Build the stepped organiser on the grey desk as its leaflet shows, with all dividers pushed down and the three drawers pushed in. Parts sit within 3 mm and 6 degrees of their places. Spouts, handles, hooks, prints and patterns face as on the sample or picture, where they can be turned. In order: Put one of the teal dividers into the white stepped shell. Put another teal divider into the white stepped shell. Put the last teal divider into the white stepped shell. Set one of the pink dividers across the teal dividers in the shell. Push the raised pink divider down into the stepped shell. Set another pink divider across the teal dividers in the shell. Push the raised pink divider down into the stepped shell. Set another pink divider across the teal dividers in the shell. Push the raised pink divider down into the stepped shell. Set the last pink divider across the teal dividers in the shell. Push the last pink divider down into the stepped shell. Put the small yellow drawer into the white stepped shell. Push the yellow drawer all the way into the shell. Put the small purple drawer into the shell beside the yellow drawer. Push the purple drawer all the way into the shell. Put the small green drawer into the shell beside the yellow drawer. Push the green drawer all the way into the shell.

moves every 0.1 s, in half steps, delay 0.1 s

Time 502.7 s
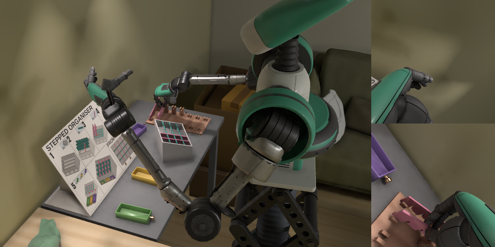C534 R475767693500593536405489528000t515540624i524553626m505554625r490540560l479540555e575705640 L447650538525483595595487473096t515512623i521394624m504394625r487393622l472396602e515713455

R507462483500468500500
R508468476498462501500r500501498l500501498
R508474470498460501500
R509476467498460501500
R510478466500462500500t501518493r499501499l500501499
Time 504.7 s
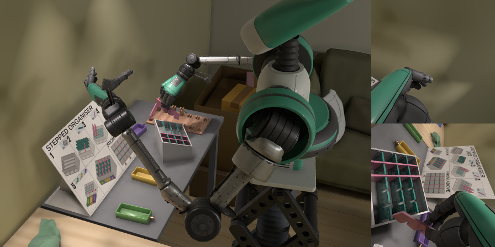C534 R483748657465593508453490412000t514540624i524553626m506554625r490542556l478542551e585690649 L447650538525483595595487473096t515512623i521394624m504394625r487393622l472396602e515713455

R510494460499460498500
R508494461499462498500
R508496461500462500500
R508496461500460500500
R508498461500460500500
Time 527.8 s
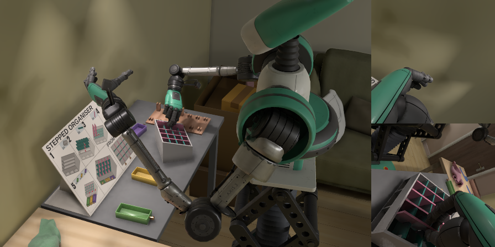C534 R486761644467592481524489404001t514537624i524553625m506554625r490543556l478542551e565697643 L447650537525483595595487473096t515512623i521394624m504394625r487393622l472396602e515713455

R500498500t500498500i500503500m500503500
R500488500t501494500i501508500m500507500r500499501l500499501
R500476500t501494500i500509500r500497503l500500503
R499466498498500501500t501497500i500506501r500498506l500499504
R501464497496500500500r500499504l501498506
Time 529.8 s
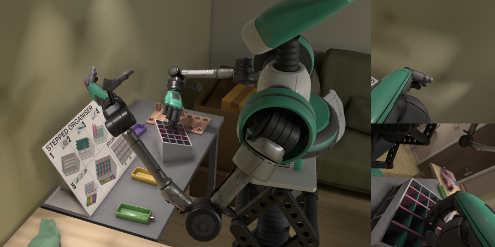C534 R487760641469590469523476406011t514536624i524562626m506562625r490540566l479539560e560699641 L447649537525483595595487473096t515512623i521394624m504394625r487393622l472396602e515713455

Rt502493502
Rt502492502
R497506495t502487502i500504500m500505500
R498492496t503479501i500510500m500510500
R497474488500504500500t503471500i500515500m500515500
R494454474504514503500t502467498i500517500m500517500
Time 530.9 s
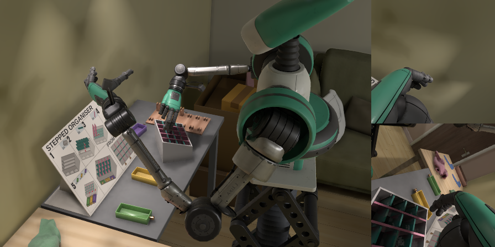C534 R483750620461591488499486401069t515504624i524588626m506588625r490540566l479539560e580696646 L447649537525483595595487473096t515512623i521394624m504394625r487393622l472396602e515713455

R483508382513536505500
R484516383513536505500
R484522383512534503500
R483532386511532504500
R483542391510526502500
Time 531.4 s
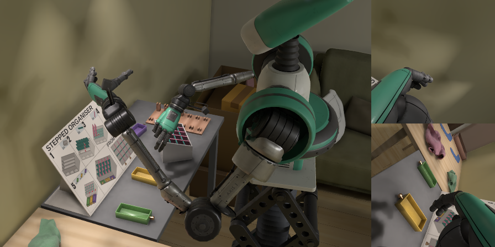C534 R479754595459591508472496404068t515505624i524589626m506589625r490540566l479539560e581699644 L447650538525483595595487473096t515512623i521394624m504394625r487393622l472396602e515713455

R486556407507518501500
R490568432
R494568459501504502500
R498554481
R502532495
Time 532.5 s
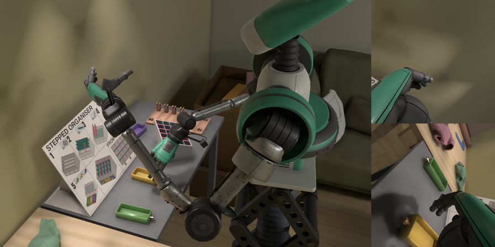C534 R476772577460590516461500408068t515505624i524589626m506589625r490540566l479539560e576714630 L447650537525483595595487473096t515512623i521394624m504394625r487393622l472396602e515713455

R498534501
R500536500
R500534500
R502528499
R502516499
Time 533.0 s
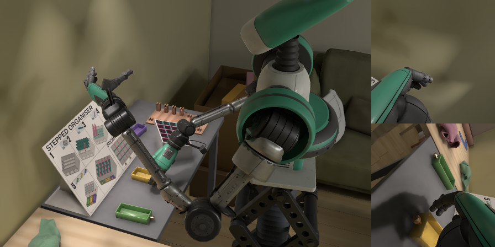C534 R476781577459590516462500407068t515505624i524589626m506589625r490540566l479539560e575716628 L447650538525483595595487473096t515512623i521394624m504394625r487393622l472396602e515713455

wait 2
R500500500t500504501i500499500m500497500
Rt500506501i500497500m500495500
Rt500505500m500495500
Ri500497500m500495500
Rt500502500i500497500m500495500
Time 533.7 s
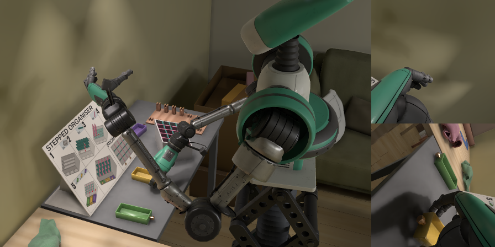C534 R476782577459590516462500407060t515510625i524586626m506584625r490540566l479539560e575716627 L447650538525483595595487473096t515512623i521394624m504394625r487393622l472396602e515713455

Rt500504500i500497500m500495500
Ri500497500m500495500
Rt500504500i500496500m500495500
Rt500504500i500496500m500495500
Rt500499500i500496500m500500499
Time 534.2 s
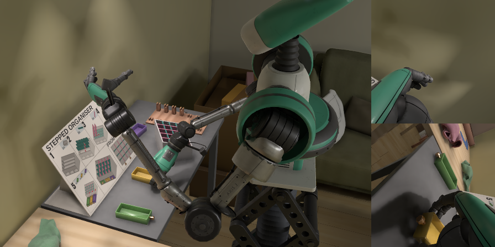C534 R476782577459590516462500407050t515514625i524581626m506577626r490540566l479539560e575716627 L447650538525483595595487473096t515512623i521394624m504394625r487393622l472396602e515713455

Ri500495500
Ri500494500
Ri500494499
Rt500502500i500498500
Rt501512499i499496499m500496500r500500499l500500498
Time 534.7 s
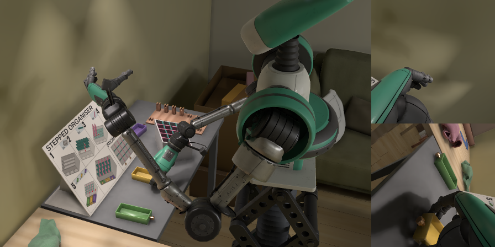C534 R476782577459590516462500407050t515512625i524575626m506578625r490540566l479539560e575716627 L447650538525483595595487473096t515512623i521394624m504394625r487393622l472396602e515713455

Rt501521497i499493499m500492499r500500497
R500496500t502525496i499489498m500490498l501500497
R498486501500498500500i499487497r500500497
R495468504500496500500t502524495i499485497m500488497r500500497l501501497
R487440511499486498500
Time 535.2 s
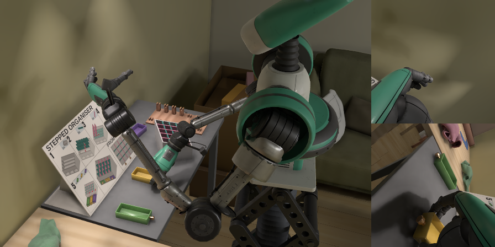C534 R476781577459590516463500407045t515516625i524576626m506576625r490540563l479539557e575716628 L447650538525483595595487473096t515512623i521394624m504394625r487393622l472396602e515713455

R484416519499478494500r500500497l500500498
R487398528499470494500m499489497r500500497l500500498
R497396541498468492500e481452544
R515402555498468492500r500501497l500501498
R534414566498468492500
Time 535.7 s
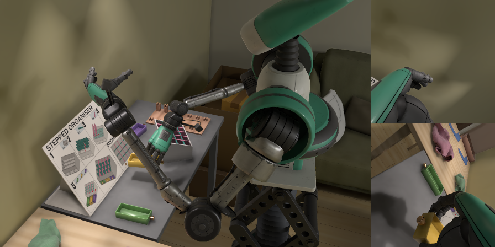C534 R474761583460591508481500402045t515515625i524575625m506576625r490540559l479540554e570706637 L447650538525483595595487473096t515512623i521394624m504394625r487393622l472396602e515713455

R550432576499468494500
R561448582500468491500r500501499l500501499
R571466584500466491500
R576478585500466491500
R580492584501468493500r499501499l500501499
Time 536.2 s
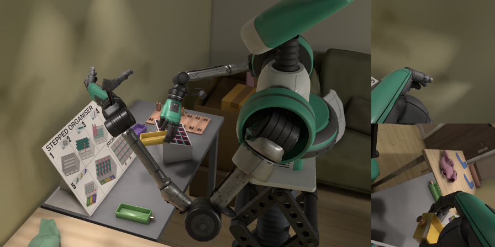C534 R489744602466594496512500401045t515515625i524575625m506576625r490541557l478541552e579689650 L447650538525483595595487473096t515512623i521394624m504394625r487393622l472396602e515713455

R580498584503470492500
R582508583503472492500
R583516580503474492500
R584526579502484495500
R584530578
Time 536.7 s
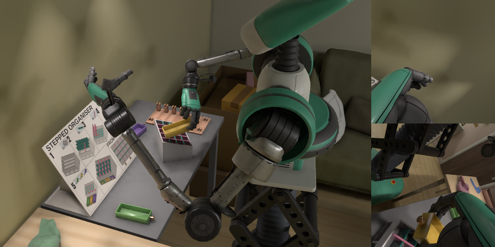C534 R509746622473596490535500407045t515515625i524575625m506576625r490542556l478542551e589672655 L447650538525483595595487473096t515512623i521394624m504394625r487393622l472396602e515713455

R582538574
R580544570
R574554567502498499500
R568564563
R556578553
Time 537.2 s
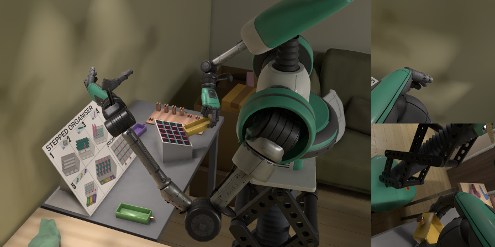C534 R527755638474596490536500407045t515515625i524575625m506576625r490542556l478542551e591656657 L447650537525483595595487473096t515512623i521394624m504394625r487393622l472396602e515713455

R541584540
R517572521
R495552507
R480526496
R479510492
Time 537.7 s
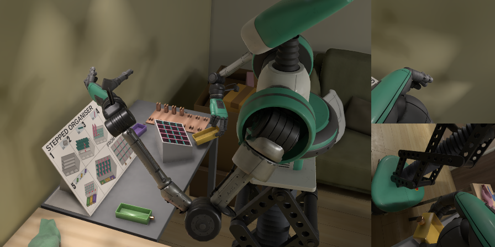C534 R534774646474596490537500407045t515515625i524575625m506576625r490542556l478542551e593673655 L447650538525483595595487473096t515512623i521394624m504394625r487393622l472396602e515713455

R485500496
R493500499
hold
hold
hold
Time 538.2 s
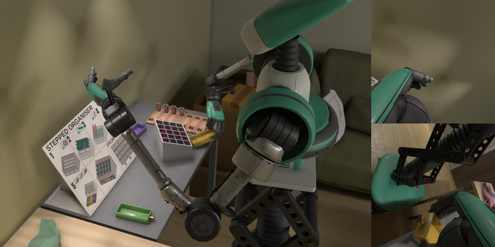C534 R532774646474596490537501407045t515515625i524575625m506576625r490542556l478542551e592675654 L447650538525483595595487473096t515512623i521394624m504394625r487393622l472396602e515713455

R496500495498502501500
R492502493
R487502491
R487502491498500501500
R488502493
R491500495
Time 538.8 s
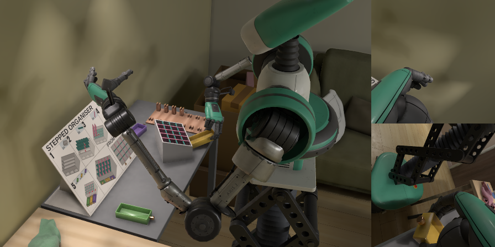C534 R529775644473596489536500407045t515515625i524575625m506576625r490542556l478542551e592677654 L447650538525483595595487473096t515512623i521394624m504394625r487393622l472396602e515713455

R494498501
R495496504
R496494506
hold
R496498502499500503500
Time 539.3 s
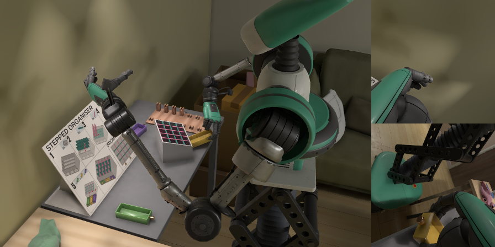C534 R528775644473596489536500407045t515515625i524575625m506576625r490542556l478542551e592679653 L447650538525483595595487473096t515512623i521394624m504394625r487393622l472396602e515713455

R496504500498500505500
R496510500496500511500
R497516499494502516500
R497518493493506519500e506500499
R497518488493510517500
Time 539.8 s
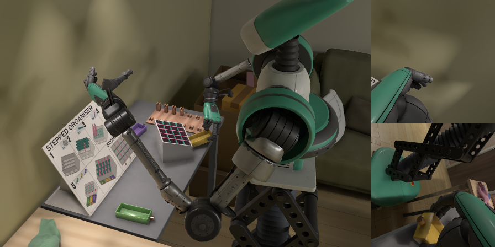C534 R527777644465593486536499407045t515515624i524575625m506576625r490542556l478542551e592680653 L447650538525483595595487473096t515512623i521394624m504394625r487393622l472396602e515713455

R497512493496508511500
hold
Rt504524495i498486498m500488497r500501500
hold
hold
R498500496499504503500
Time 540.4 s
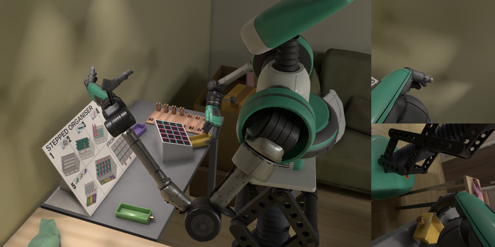C534 R526779643459590485532499405045t515515625i524575626m507576625r490543556l478542551e593680653 L447650537525483595595487473096t515512623i521394624m504394625r487393622l472396602e515713455

R494504492498506505500
R490506489497510508500
R487506486497512508500
R480504485498510505500
R473500484499508503500
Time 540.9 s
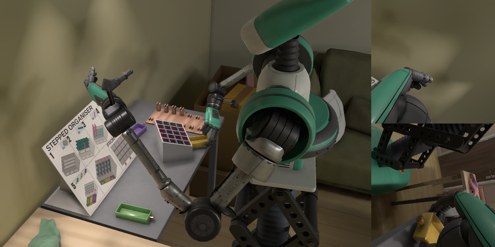C534 R523780640454588487525499403045t516515625i524575626m507576625r490543556l478542551e594681652 L447650538525483595595487473096t515512623i521394624m504394625r487393622l472396602e515713455

R464500486
R461498488
R459498489
R462498489
R467500491
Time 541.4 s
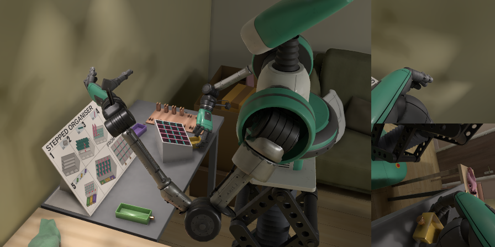C534 R514780637453588487524499403045t516515625i524575626m507576625r490543556l478542551e592686651 L447650538525483595595487473096t515512623i521394624m504394625r487393622l472396602e515713455

R472500491
hold
R493498499
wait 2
Rt501512498i499493499m499494498
R503500501500500500500t501500500i500499500m500499500
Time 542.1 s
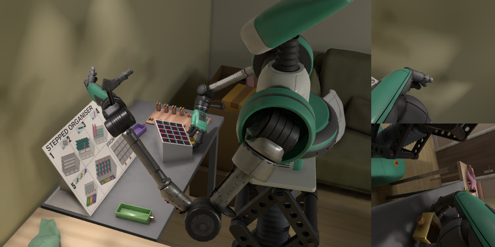C534 R510780636453588488523499403045t516515625i524575626m507576625r490543556l478542551e589690649 L447650538525483595595487473096t515512623i521394624m504394625r487393622l472396602e515713455

Rt500499500i500501500m500501500
R504500500t500499500i500502500m500502500
Rt500499500i500503500m500503500
R507498501t500498500i500503500m500503500
R518498505498500501500t500493500i500509500m500508500r500500503l501498502
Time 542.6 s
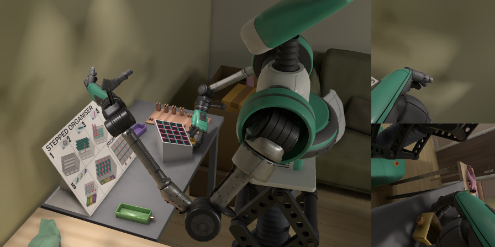C534 R510780636453588488524499403051t516512625i524578626m507579625r490543556l478542551e589689650 L447650538525483595595487473096t515512623i521394624m504394625r487393622l472396602e515713455

R533498509496498500500t499492500i500511500m500509500r500499504l500499503
R551498509491498500500t499494500i499508500r500498507l501498506
R563498501489498501500i499503499l500499504
R552502479491498500500r500500504e520470508
R530502457494498501500r500500502l500500502
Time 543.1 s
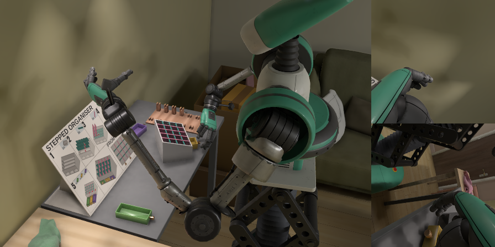C534 R522780636453586481525493403068t515505625i523588625m507588625r490541563l478540557e594684651 L447650538525483595595487473096t515512623i521394624m504394625r487393622l472396602e515713455

R502502457494498501500r500500502
R481500469t500501500
R465500481l501500501
R462498485r500499501l501500501
R464498490
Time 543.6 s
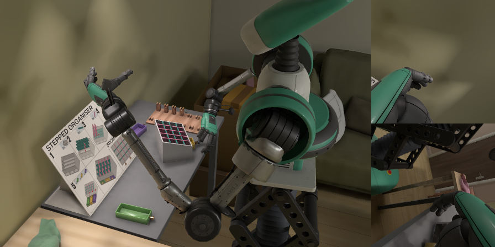C534 R518780628453586479526490404068t515505625i523588625m507588625r490541565l479540559e593687650 L447650538525483595595487473096t515512623i521394624m504394625r487393622l472396602e515713455

R472500491l500499501
R480500494
R484500494
hold
hold
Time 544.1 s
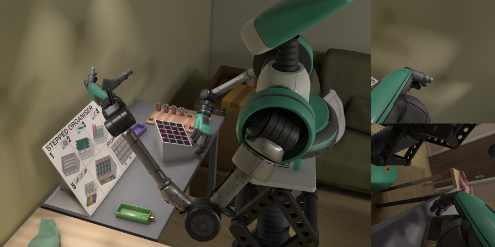C534 R513780627453586479526490404068t516505625i523588625m507588625r490540566l478539560e590690649 L447650538525483595595487473096t515512623i521394624m504394625r487393622l472396602e515713455

hold
R512496503
R522488509t499500499
R512460521t499500500
R490434531
R464422540501506497500
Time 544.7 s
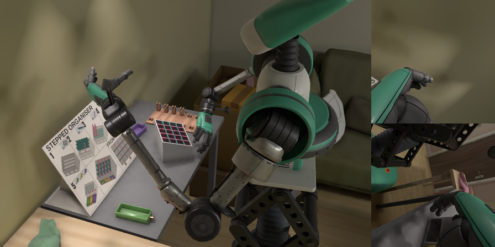C534 R515775630453586479526490404067t515505624i523588625m507588625r490540566l478539560e592683652 L447650538525483595595487473096t515512623i521394624m504394625r487393622l472396602e515713455

R446428539500514496500
R445446533501524493500
R457464525502532490500
R467474518503538488500
R468478517501538488500
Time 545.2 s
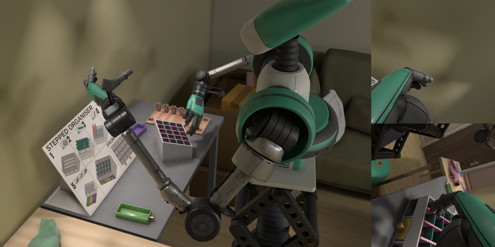C534 R504761638455589488507490401068t515505625i523588625m507588625r490540566l478539560e591678654 L447650538525483595595487473096t515512623i521394624m504394625r487393622l472396602e515713455

R466480516501538488500
R464480517499538489500
R464480517498538487500
R464480517498538487500
R461482516498538487500
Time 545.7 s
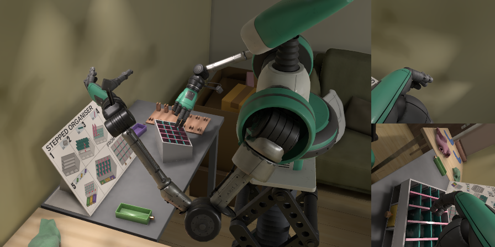C534 R497757642463593500477491403068t515505625i523588625m507588625r490540566l478539560e590676654 L447650538525483595595487473096t515512623i521394624m504394625r487393622l472396602e515713455

R461484516497536490500
R462486518496536491500
R462486518495538489500e485500501
R460488519495538489500
R458488520495538489500
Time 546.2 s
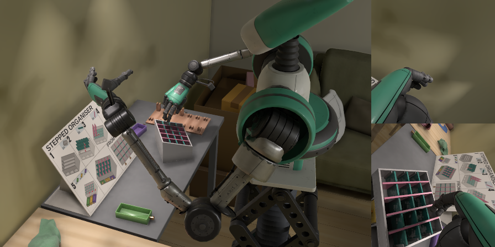C534 R487753648475597508443493418068t515505625i523588625m507588625r490540566l478539560e585677654 L447650538525483595595487473096t515512623i521394624m504394625r487393622l472396602e515713455

R460492519493538490500
R459490517493538490500
R459494517493536490500
R458494520494536492500
R460498519492538493500
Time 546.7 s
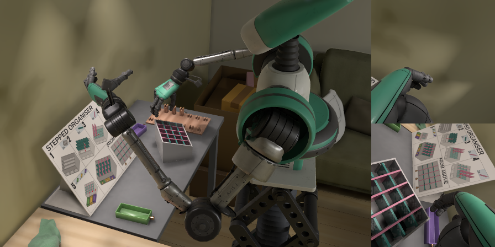C534 R478751652486599509422494438068t515505625i523588625m507588625r490540566l478539560e581681653 L447650538525483595595487473096t515512623i521394624m504394625r487393622l472396602e515713455

R460498519490538494500
R460502519490538494500
R458504520490538494500
R460510519490538494500
R462512518489536496500
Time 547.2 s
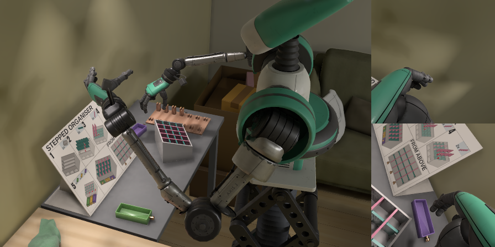C534 R467751658495600503404496471068t515505625i523588625m507588625r490540566l478539560e571686651 L447650538525483595595487473096t515512623i521394624m504394625r487393622l472396602e515713455

R464516517489536496500
R464518517489538496500
R466522516490538498500
R469524515488538499500
R473530513489538501500
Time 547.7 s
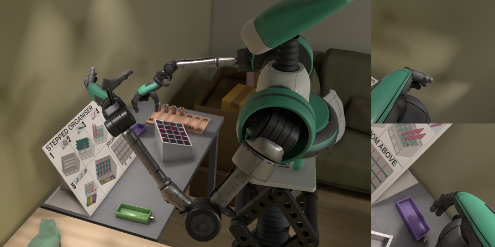C534 R458756662498600494400498503068t515505625i523588625m507588625r490540566l478539560e562690646 L447650538525483595595487473096t515512623i521394624m504394625r487393622l472396602e515713455

R474532510489538501500
R477536509489536501500
R479538508487536502500
R484538508490534503500
R487534506492532502500
